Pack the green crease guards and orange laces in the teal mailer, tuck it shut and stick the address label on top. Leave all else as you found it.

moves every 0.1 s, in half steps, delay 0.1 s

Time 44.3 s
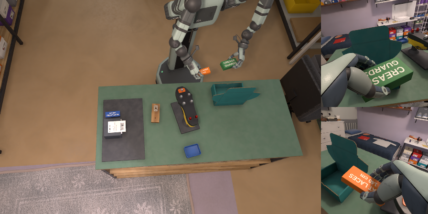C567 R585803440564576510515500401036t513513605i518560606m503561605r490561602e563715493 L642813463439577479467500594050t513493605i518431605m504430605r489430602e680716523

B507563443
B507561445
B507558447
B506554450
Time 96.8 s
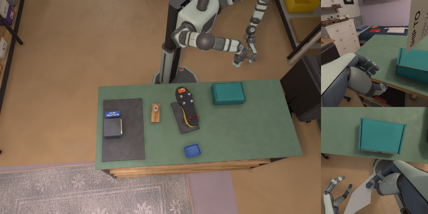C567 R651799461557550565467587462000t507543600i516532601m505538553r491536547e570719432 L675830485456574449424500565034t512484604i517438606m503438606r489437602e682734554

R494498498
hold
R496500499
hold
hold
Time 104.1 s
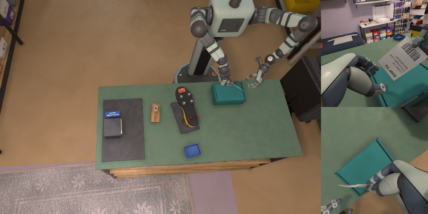C567 R639823429586550506450586497000t508535604i516542605m505538553r491536547e568732463 L671830438433574495493500600034t512484604i517438606m503438606r489437602e725734482

R498504501526506495500t499506498i499503501
R496506499533508494500t499501499i499503501
R496506499533508494500
R496506501533508494500t499494501i501499499
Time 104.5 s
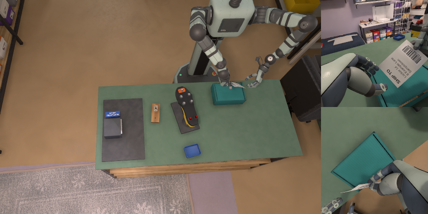C567 R639824429589545511454587519000t506538602i514546606m505538553r491536547e566738460 L671831438433574495493500600034t512484604i517438606m503438606r489437602e725734482

R498504501533508494500t499490502
R498504501533508494500t500495502
R498506501530508496500t500499500i500501500
R498504501519504497500t500503500i500502501
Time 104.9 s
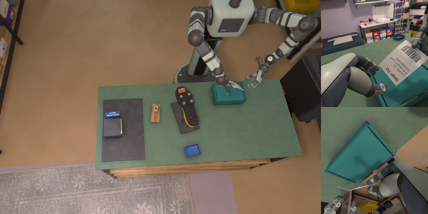C567 R639825429591538516459581541000t506532604i516540605m505538553r491536547e565745457 L671830438433574495493500600034t512484604i517438606m503438606r489437602e725734482

hold
hold
hold
Ri500499500
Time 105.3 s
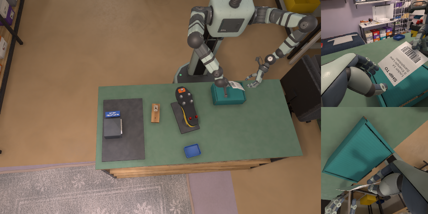C567 R639825429592537517460580544000t505534604i516543606m505538553r491536547e565746457 L671830438433574495493500600034t512484604i517438606m503438606r489437602e725734482

hold
hold
hold
hold
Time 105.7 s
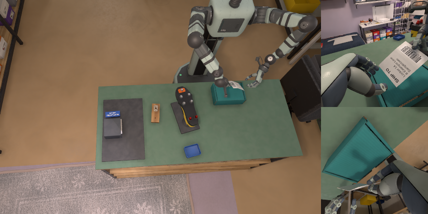C567 R639826429592537517460580544000t505534604i516541605m505538553r491536547e565746457 L671830438433574495493500600034t512484604i517438606m503438606r489437602e725734482

hold
R495506503512508503500 L491502502
R493514502523516508500 L484506500
R491520502528520510500 L478512498
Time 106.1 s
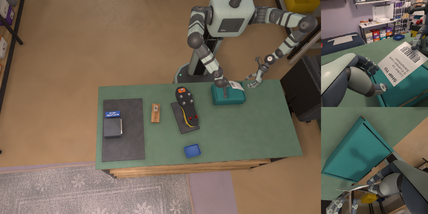C567 R638827429591538514461575553000t505534604i516541605m505538553r491536547e565749456 L669831438433574495493500600034t512484604i517438606m503438606r489437602e724735480

R492520500528520510500 L471514499
R491518502527520509500 L465516499
R493518502525518509500 L461518498
R493524502519514505500 L459522497
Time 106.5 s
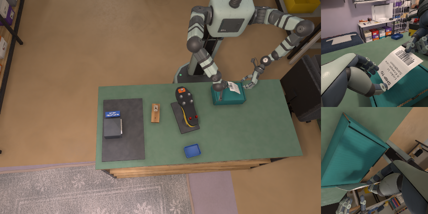C567 R637832429591542509465560572000t505534604i516541605m505538553r491536547e565755454 L663835437433574495493500600034t512484604i517438606m503438606r489437602e720739475

R493530502510508503500 L461526498
R489534501503502503500 L465528499
R487534501500500506500 L473528499
R487530501498500514500 L479526501
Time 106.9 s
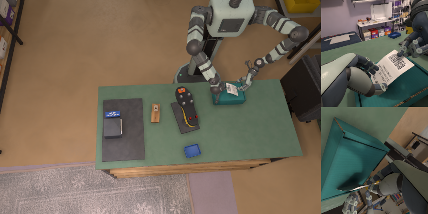C567 R635839428590544508466555576000t505534604i516541605m505538553r491536547e566760453 L655841437433574495493500600034t512484604i517438606m503438606r489437602e715745470

R489530501496500522500 L485524502
R497526503495500526500 L487522501
R501522504497500526500 L489518501
R501512502499500518500 L491512502
